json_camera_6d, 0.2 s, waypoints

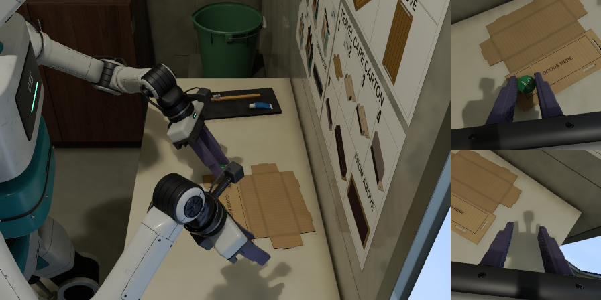R 55 185 926, 48 44 76, 51 56 -65, 45. L -11 40 1174, 51 73 46, -23 63 -74, 31. Base. Camera 853, 1 -76 -65
{"right": {"position": [0.055, 0.185, 0.926], "rotation": [0.713, -0.700, -0.047, 0.511, 0.564, -0.649], "gripper": 0.045}, "left": {"position": [-0.011, 0.040, 1.174], "rotation": [0.828, -0.273, -0.490, -0.230, 0.631, -0.741], "gripper": 0.031}, "base": [0.000, 0.000, 0.000]}

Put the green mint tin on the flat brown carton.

{"right": {"position": [0.055, 0.185, 0.926], "rotation": [0.713, -0.700, -0.047, 0.512, 0.564, -0.648], "gripper": 0.045}, "left": {"position": [-0.011, 0.061, 1.188], "rotation": [0.827, -0.279, -0.489, -0.230, 0.625, -0.746], "gripper": 0.027}, "base": [0.000, 0.000, 0.000]}
